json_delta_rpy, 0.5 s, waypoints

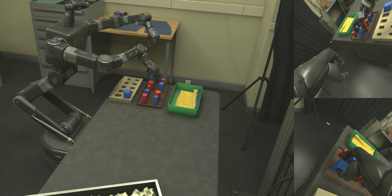R 624 63 63, 0 0 -100, 100 -1 0, 30, tips 15 23 124, 24 68 125, 7 69 125, -10 41 57, -22 41 52. L 544 346 183, 0 0 -100, -81 59 0, 16, tips 15 -25 124, 16 -68 126, 6 -44 74, -10 -40 66, -21 -39 60. Base. Camera 964 -1642 932, -19 84 -51, 97 24 4

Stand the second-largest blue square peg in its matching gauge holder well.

{"right": {"position": {"x": -7.2, "y": -13.0, "z": 57.1}, "grip": 0.16, "thumb": {"thumb_x": 0.8, "thumb_y": 14.8, "thumb_z": -3.9}, "index": {"index_x": -0.7, "index_y": -6.5, "index_z": -1.2}, "middle": {"middle_x": -0.2, "middle_y": -7.0, "middle_z": -2.6}, "ring": {"ring_x": 0.2, "ring_y": 2.6, "ring_z": -1.6}, "little": {"little_x": 0.7, "little_y": -0.8, "little_z": 0.5}}, "left": {"position": {"x": 0.0, "y": 0.1, "z": 0.0}, "thumb": {"thumb_x": 0.0, "thumb_y": -0.1, "thumb_z": 0.0}, "index": {"index_x": -1.0, "index_y": -0.3, "index_z": -0.9}, "middle": {"middle_x": -0.8, "middle_y": -0.4, "middle_z": 0.0}, "ring": {"ring_x": 0.0, "ring_y": 0.1, "ring_z": 0.0}, "little": {"little_x": -0.6, "little_y": 0.0, "little_z": -0.7}}}
